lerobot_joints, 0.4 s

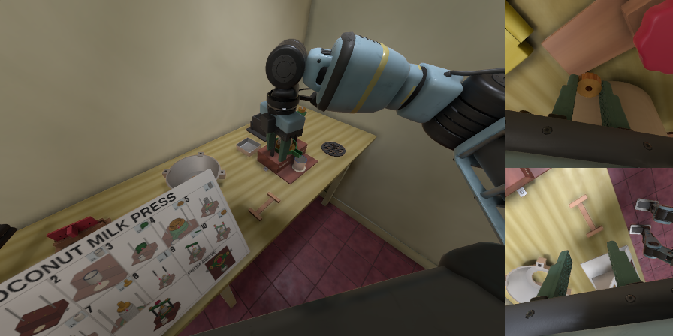R joints 126 33 -89 93 99 -97 -46, 523 -155 280, 0 0 -100, -95 -30 0, 46. L joints 94 90 -99 45 -62 80 27, 248 777 79, -5 -22 -98, 98 -21 0, 28. Torso joints 422. Base. Head -12 45. Camera 185 -17 572, 69 -15 -71, -21 -98 0
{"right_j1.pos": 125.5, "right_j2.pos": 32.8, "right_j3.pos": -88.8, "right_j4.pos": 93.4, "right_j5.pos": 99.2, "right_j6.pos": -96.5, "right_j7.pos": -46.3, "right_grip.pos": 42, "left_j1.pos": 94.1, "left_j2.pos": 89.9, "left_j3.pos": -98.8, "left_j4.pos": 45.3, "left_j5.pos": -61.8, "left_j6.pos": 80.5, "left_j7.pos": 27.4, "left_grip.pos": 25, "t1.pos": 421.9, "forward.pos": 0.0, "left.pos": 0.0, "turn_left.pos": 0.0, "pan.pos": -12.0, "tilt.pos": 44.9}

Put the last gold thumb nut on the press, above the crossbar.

{"right_j1.pos": 125.5, "right_j2.pos": 32.8, "right_j3.pos": -88.8, "right_j4.pos": 93.4, "right_j5.pos": 99.2, "right_j6.pos": -96.5, "right_j7.pos": -46.3, "right_grip.pos": 42, "left_j1.pos": 103.1, "left_j2.pos": 95.1, "left_j3.pos": -80.2, "left_j4.pos": 56.1, "left_j5.pos": -79.8, "left_j6.pos": 98.8, "left_j7.pos": 39.4, "left_grip.pos": 18, "t1.pos": 421.9, "forward.pos": 0.1, "left.pos": -0.1, "turn_left.pos": 0.0, "pan.pos": -11.8, "tilt.pos": 44.9}
